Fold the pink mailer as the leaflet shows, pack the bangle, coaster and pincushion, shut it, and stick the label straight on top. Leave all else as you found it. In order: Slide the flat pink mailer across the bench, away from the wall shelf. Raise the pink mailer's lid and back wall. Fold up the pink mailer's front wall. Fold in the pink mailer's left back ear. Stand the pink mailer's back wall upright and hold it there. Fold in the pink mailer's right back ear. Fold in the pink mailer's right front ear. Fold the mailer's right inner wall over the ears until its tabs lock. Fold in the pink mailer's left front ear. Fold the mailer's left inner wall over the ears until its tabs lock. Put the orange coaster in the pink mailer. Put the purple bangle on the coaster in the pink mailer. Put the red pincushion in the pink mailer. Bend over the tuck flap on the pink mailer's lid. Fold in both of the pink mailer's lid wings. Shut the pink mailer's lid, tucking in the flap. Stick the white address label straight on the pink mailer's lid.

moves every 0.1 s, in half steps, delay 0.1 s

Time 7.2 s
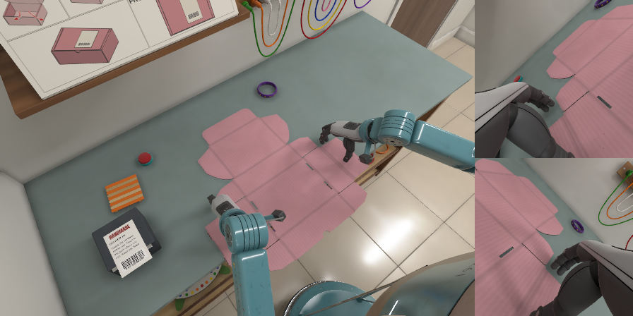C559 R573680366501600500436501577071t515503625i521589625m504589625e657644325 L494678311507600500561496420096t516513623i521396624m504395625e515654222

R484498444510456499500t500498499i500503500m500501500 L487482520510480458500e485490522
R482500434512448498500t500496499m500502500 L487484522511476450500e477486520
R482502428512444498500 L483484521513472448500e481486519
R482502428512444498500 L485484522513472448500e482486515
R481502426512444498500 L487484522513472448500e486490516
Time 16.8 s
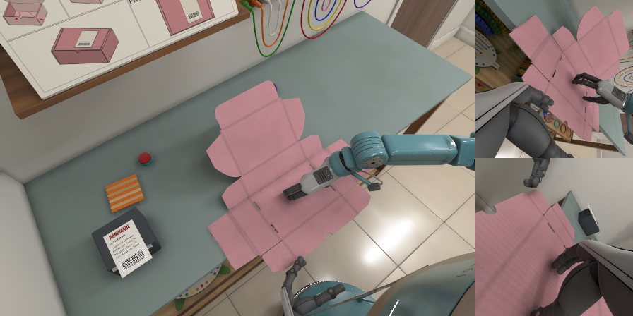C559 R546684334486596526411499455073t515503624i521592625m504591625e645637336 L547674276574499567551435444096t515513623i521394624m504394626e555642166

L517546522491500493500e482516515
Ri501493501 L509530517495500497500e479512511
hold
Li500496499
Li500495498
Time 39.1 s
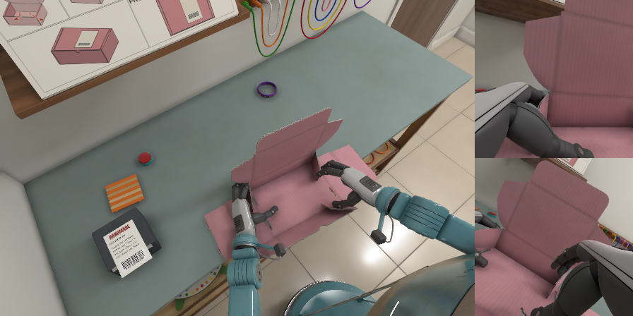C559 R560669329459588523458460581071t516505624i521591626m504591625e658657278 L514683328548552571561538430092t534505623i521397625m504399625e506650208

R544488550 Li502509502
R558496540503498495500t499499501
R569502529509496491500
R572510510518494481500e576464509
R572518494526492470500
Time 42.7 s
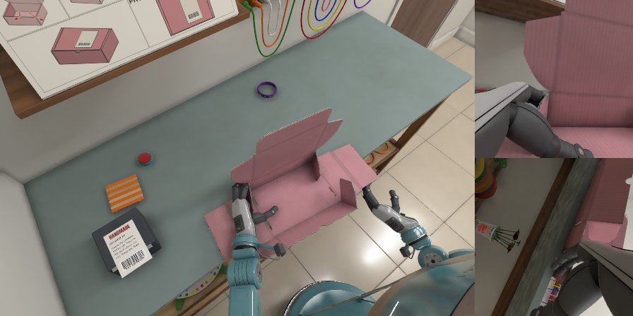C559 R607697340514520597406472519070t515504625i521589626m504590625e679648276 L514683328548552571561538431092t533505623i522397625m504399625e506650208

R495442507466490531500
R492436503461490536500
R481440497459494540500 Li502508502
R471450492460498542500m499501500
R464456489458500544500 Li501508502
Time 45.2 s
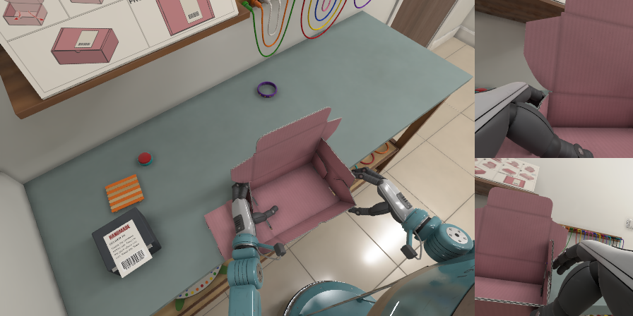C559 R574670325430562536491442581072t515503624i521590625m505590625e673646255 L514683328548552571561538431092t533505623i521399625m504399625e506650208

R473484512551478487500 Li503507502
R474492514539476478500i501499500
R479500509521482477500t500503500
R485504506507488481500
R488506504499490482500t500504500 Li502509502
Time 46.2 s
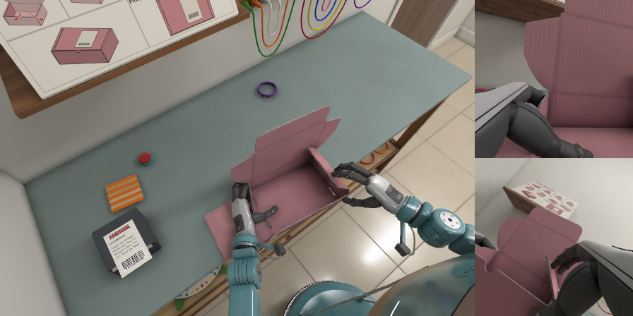C559 R567666328435564540458425551074t516501624i522590626m505590625e675649268 L514683328548552571561538430092t533505623i521399625m504399625e506650208

R479514509486488456500t500507501
R480524513482486442500t500505501i500501500
R482528513479488438500t501506500i500499500m500499500
R488528512481486440500t500507500i499497500m500498500
R495526509486482447500
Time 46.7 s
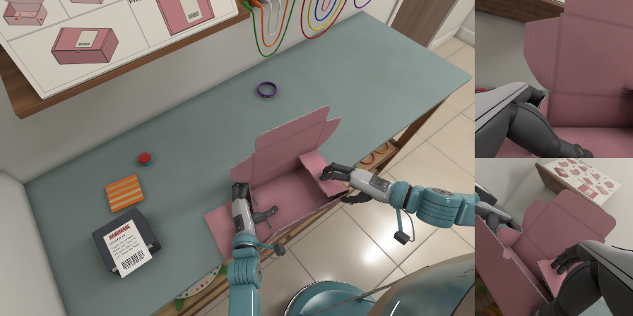C559 R564670328460588525430453554072t516504625i522591626m505590625e673648304 L514683328548552570561538430092t533505623i521399625m504399625e506650209

R507522505498470460500t499507500i500496500m500496500
R517516504510456472500
R519512505513452480500t498503500
R514510510512460484500t497500500i500501500
R501512524514468486500t498499500m500496500
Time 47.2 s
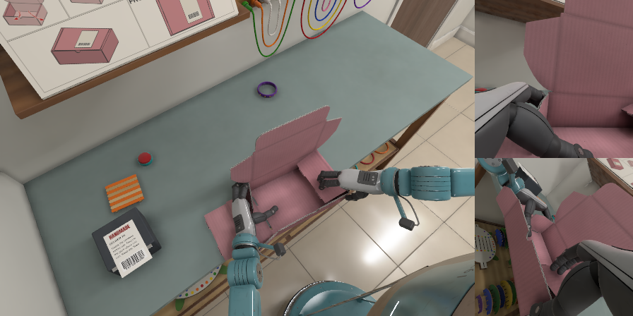C559 R566674328484597519407479530064t518509625i521586626m504590625e668641322 L514683328548552570561538430091t533505623i521399625m504399625e506650209

R490514542518474483500t499500500i500501500m500495500
R484514555519478481500t499497500m500499501 Li502507502
R482514557519480481500t499495500i500503500m500502501
R488510542514486488500m499503501
Rm499502500
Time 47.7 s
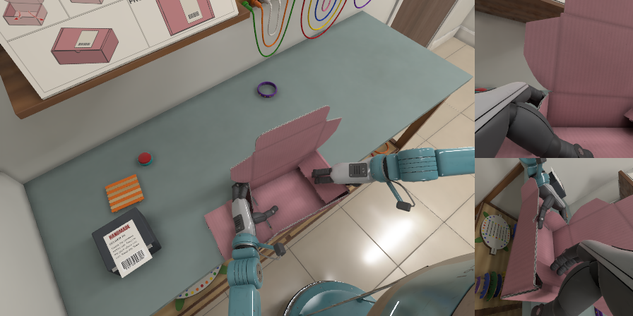C559 R564676338491595531401490504066t515507625i521587626m505589625e664636332 L514683328548552570561538430092t533505623i521398625m504399625e506650209

R499504508
Li502509502
R498502502500500500500m500499500 L498502502500500500500
Rm500498500
Lt466495497i502507502
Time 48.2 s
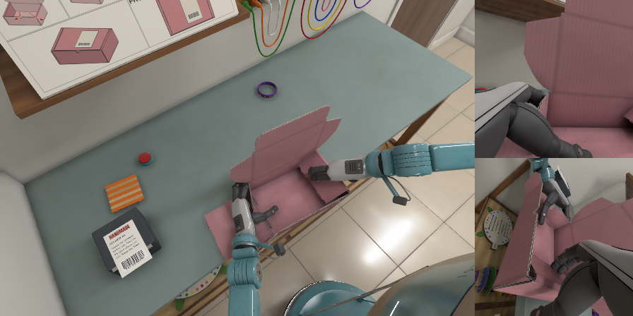C559 R564676340492594533400491501072t515504625i521590626m504592625e663635333 L514683328550552570562535430089t528504624i521400626m504399625e506650208

Rm500498500 Lt468494495
Li502504501
Rm500497500 Li502504501
R501504504 Li502503501
R503506504498500498500 Li502502501
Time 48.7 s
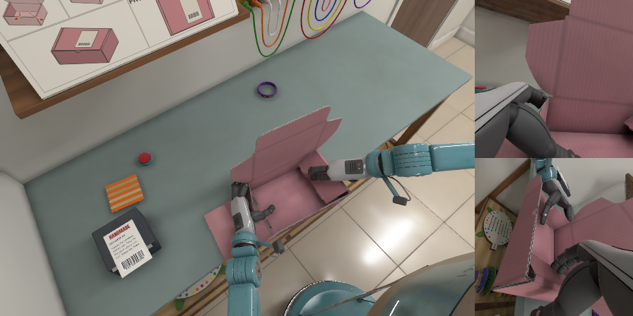C559 R563676340492594534400491501072t515504625i521590626m504592625e663635333 L514681328550550570563534430088t519503624i521402626m504399625e506650208

Ri499499500m500496500
R501504504500500498500i499499499 Li502503501
hold
hold
Rm500496500
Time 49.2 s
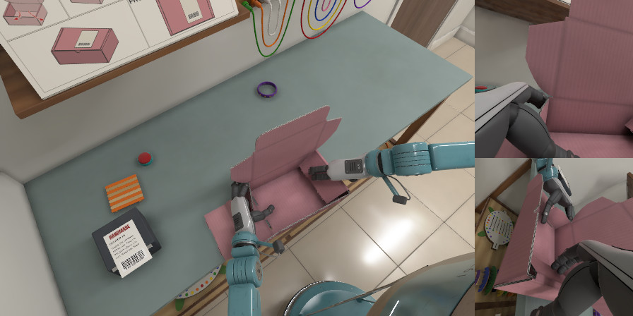C559 R564676340493594533400492501071t515504625i520589625m504591625e663635333 L514681329550550571563534431089t518503624i521399626m504399625e506650208

R499502506503494493500t500504500i501493501m500499500 L500526498500502514500
R494504515508482483500m499500500 L502534498501502520500
R491508523512470472500i501498501m499500500 L504542497500502526500i502505500
R490510528516464467500t500503500m500501500 L503550495500502530500i502505500
R490512530516466467500t500503500 L506554497500500526500i502506500
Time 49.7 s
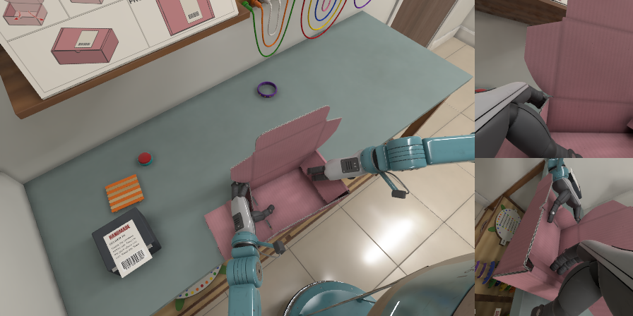C559 R563677342498593538401503488065t515507625i522585626m504591625e659632337 L513681328548552570561537431089t522503624i521398625m504399625e507651208

R488516526518470467500t500503500i499501500 L508552497501500522500t466495496
R489514520514476474500t500503500i499501500 L510550499501500518500t465496496
Rt500504500 Li502504500
R497504507501496496500i500501500 Lt464499496
Rt500503500 Li502503501
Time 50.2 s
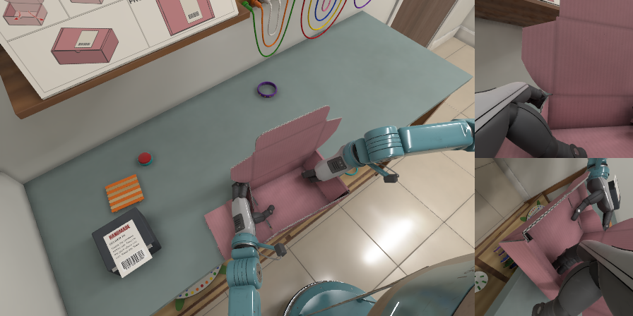C559 R561679348509586550410528468064t515511625i521589626m504591625e648629343 L513682327546556569558540429084t527499624i521400625m504399625e507651208

Rt500503500
Rt499500500i500501500m500496500 Li502503501
Rt502515500m500486500 Li501503502
Rt502519500i500490500m499491503
Rt502518500i500483500m499492503
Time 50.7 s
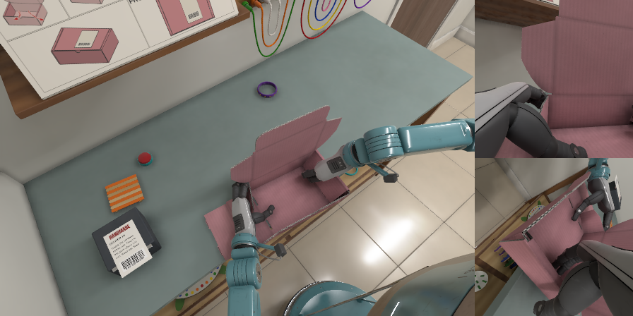C559 R561679348509586550410528467058t515516625i521591625m504587625e648629343 L513682327546556569558541429085t528498624i522398624m504399625e506650208

R501504506m498491503 Li501506502
Rm498491503
Rm500489501 Li501507502
Rm501486499
Ri500495499m502487497 Li501508502
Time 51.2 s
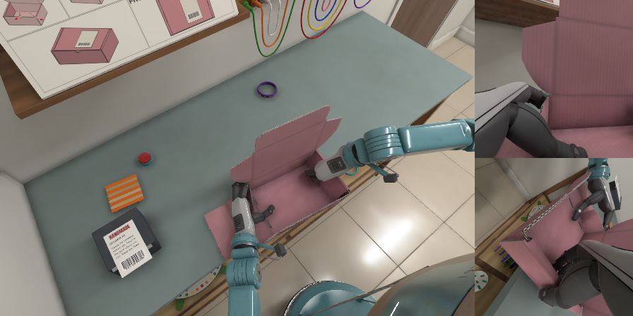C559 R561679348509586550410528467027t517534625i521576626m502575631e648629343 L513682328546555570558541430086t528499624i522397625m504399625e506650208

Ri500495499m501489497
Li501508502
hold
hold
Rt498503500i500499501m501490496 Li500508502
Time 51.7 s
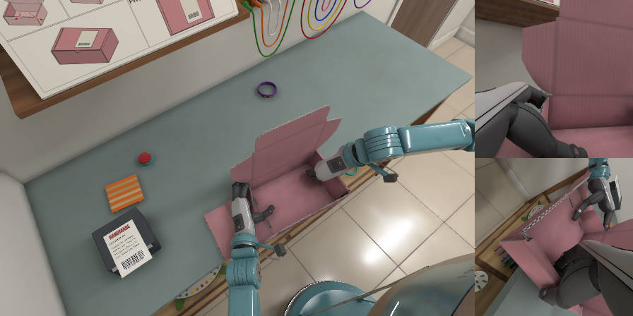C559 R561679348509586550410528467020t517534625i521570625m503568629e648629343 L513682328546555570558541430086t528499624i521398625m504399625e506650208

Rt498505500i500497501
Rt498503500
Rt499500499i500495500m501494497
Ri500494500 L507548503
Ri500494500 Li501508502
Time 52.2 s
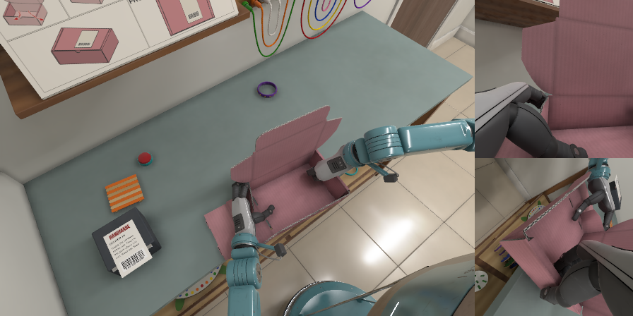C559 R561679348509586550410528467015t515535625i521566626m504565627e648629343 L513682328546555570558541430086t528499624i521399625m504399625e506650208

Rt500507498i500496499m500494498
Rt502522492i500488495m500490496
Rt504534484i499480491m500486494 Li502508502
Rt505536481i499478490m500485493
Rt505533482
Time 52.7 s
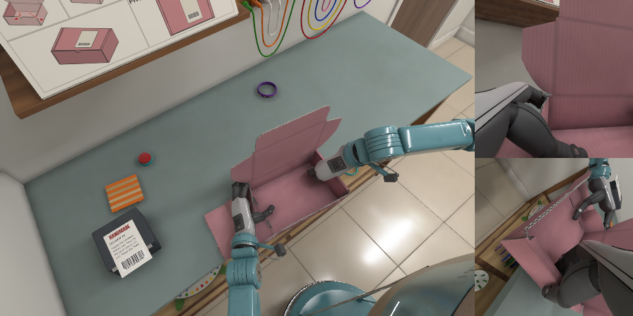C559 R562679348509586550410529468006t515540623i520561624m504562626e648629343 L513682328546555570558541430086t528500624i521399625m504399625e506650208

Ri500482493
hold
hold
R496504503503498510500
R499506504509494519500t504527487i500486494m501488495
R501510506512492525500t503524489i500488496m501490496
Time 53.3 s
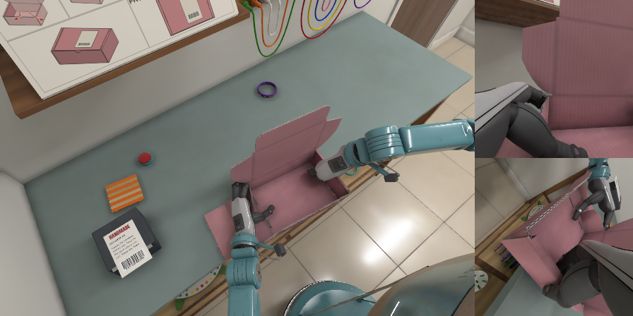C559 R562679348507586551409527467004t515540623i520559624m503561625e650629342 L513682328546555570558541430086t528500624i521399625m504399625e506650208

R501514508512490525500t503521490i500490496m501491496
R501516508512490525500t503519492i500492497m501492497
R501518510512490525500t503518493i500493498m501493497
R501522508511490523500t503517493i500494498m501494497
R501524508513490520500t503516493i500495498
